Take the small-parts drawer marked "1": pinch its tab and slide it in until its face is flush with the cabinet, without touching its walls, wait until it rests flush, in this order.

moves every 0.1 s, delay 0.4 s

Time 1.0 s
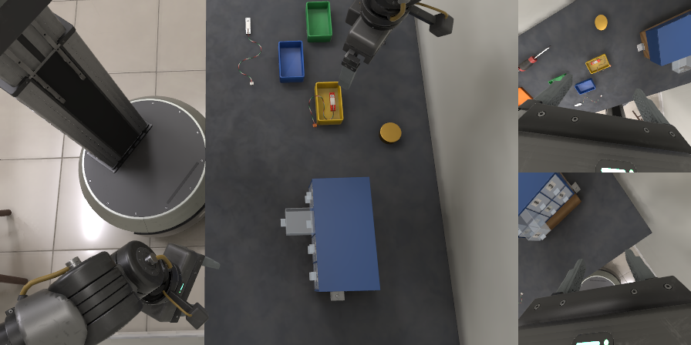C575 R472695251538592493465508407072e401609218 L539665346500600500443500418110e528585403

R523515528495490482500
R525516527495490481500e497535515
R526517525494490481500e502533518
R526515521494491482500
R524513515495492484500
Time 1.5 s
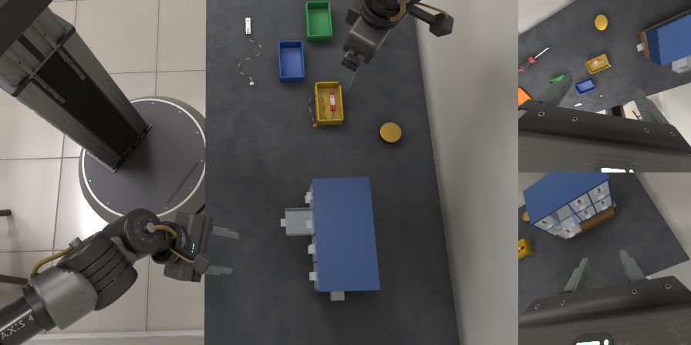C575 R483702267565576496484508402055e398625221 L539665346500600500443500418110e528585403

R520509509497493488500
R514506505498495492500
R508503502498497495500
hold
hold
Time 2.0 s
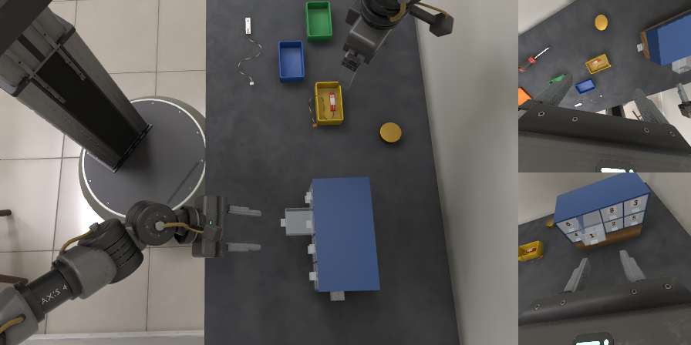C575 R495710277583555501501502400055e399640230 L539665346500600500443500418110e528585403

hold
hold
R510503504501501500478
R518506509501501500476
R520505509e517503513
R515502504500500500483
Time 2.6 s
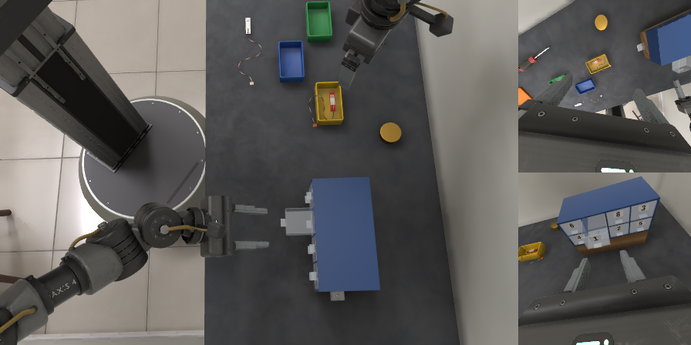C575 R497711278586550504504500400055e400644233 L539665346500600500443500418110e528585403

R509500501
R504500500
hold
hold
hold
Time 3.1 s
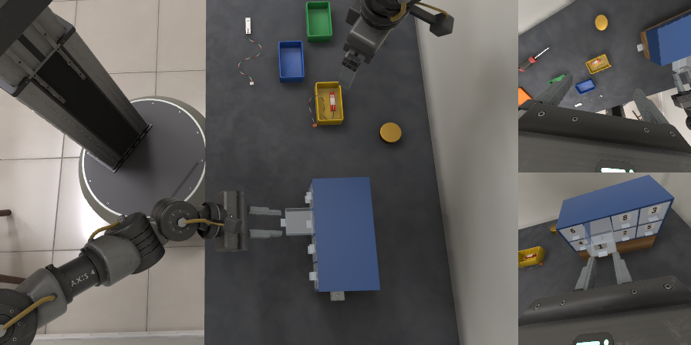C575 R505713281587550503503500400030e406645237 L540666346500600500443500418110e528585403

R500500500500500500470
hold
hold
hold
hold
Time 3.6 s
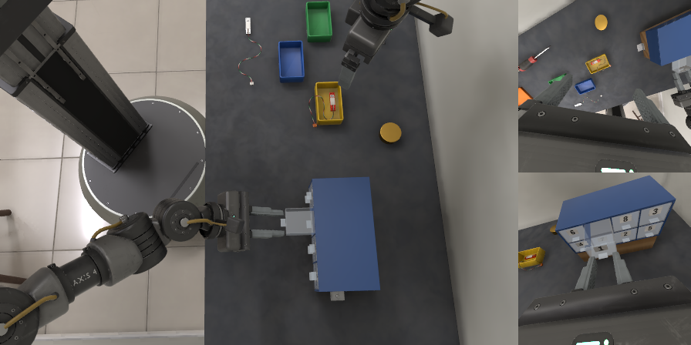C575 R505713281587550503504501400030e406645238 L539665346500600500443500418110e528585403

hold
R503499501
R508499501
R515499501
R519500500
R522499501
R521499501
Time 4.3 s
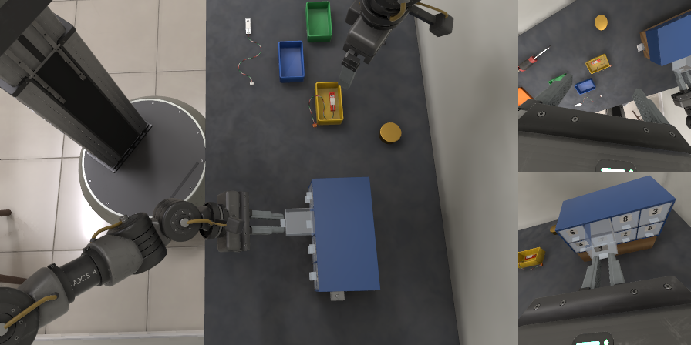C575 R506713281587550503504501400015e406645238 L539665346500600500443500418110e528585403

R518499500
R514499500e512498508
R510499500
R506500500
hold
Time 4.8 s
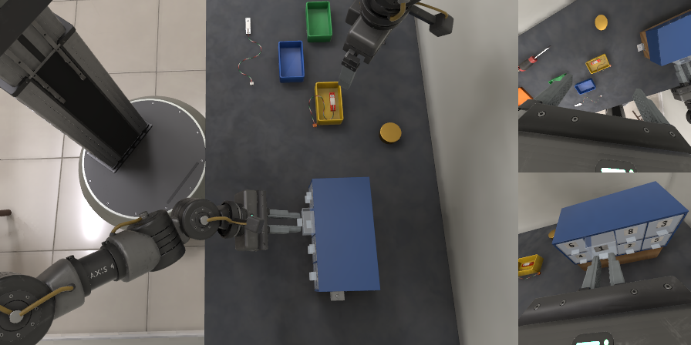C575 R515712281587550503504501400015e412645242 L539665346500600500443500418110e528585403

hold
hold
hold
hold
R501499500500500500516
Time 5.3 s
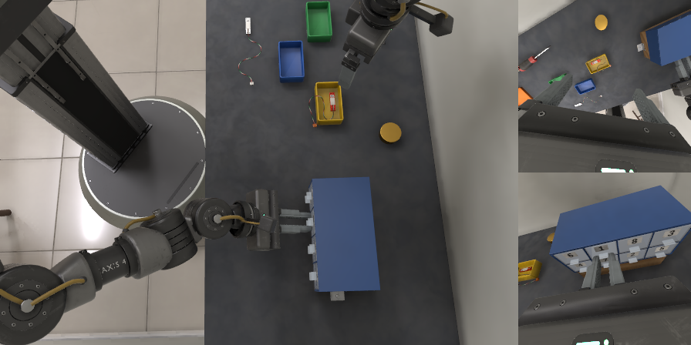C575 R519712281587550504504501400015e415644245 L539665346500600500443500418110e528585403

hold
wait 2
R496501500
R491500500
R481498500500500500522
R469495499
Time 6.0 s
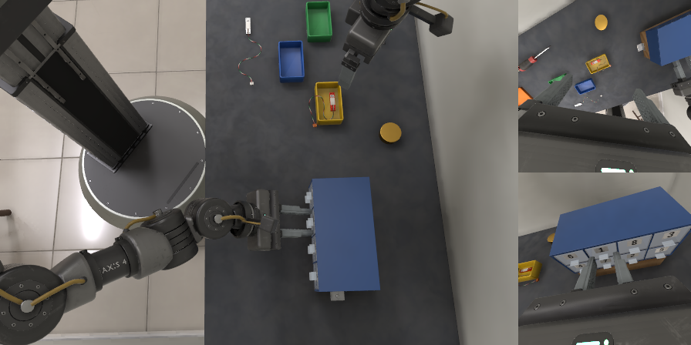C575 R520712281586550503504501400031e415644245 L539665346500600500443500418110e528585403

R461493498500500500530e476496478
R459489498e476494478
R463486499500500499530e477493480
R468485500
R476486500500500500521
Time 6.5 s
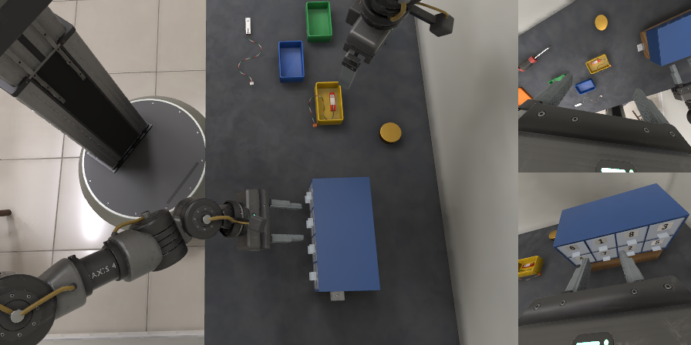C575 R515712281586550503504501400051e411644241 L539665346500600500443500418110e528585403

R484490500
R491494500
hold
hold
hold
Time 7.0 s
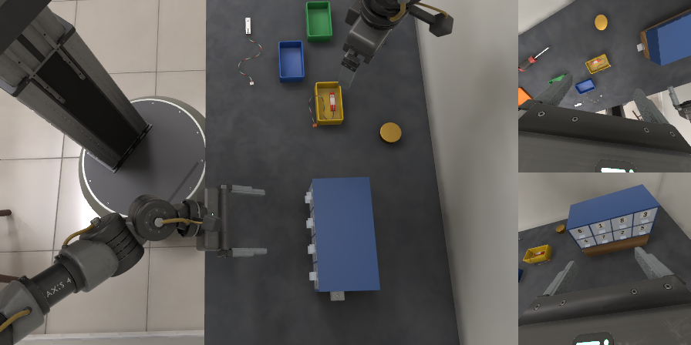C575 R495705280587550503503501400109e400641231 L539665346500600500443500418110e528585403

hold
R500500500
hold
hold
hold
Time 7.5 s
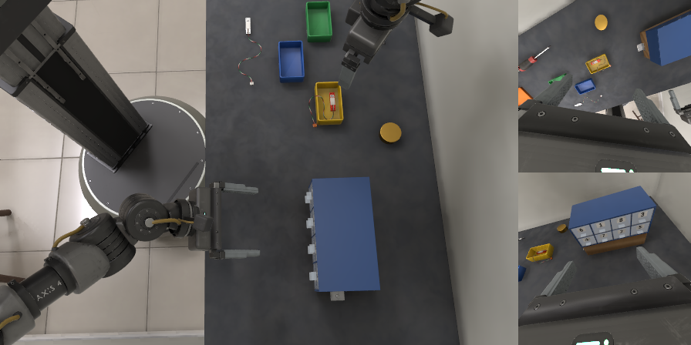C575 R493703280586550503504501400110e398641230 L539665346500600500443500418110e528585403

hold
hold
hold
hold
hold
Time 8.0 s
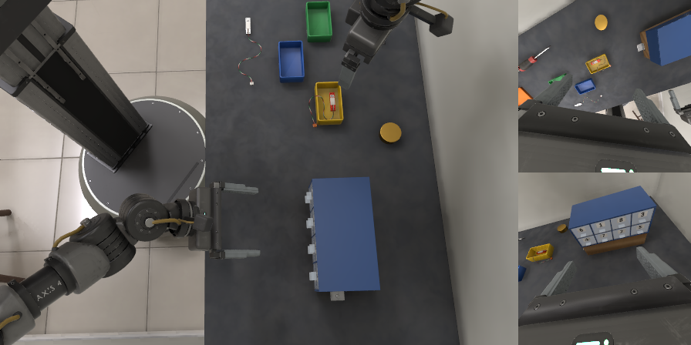C575 R493704280587550503504501400110e398641230 L539665346500600500443500418110e528585403

hold
hold
hold
hold
hold
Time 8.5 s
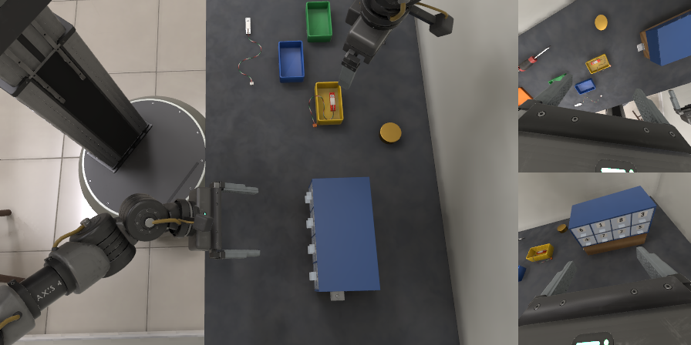C575 R493704280587550503504501400110e398641230 L539665346500600500443500418110e528585403

done
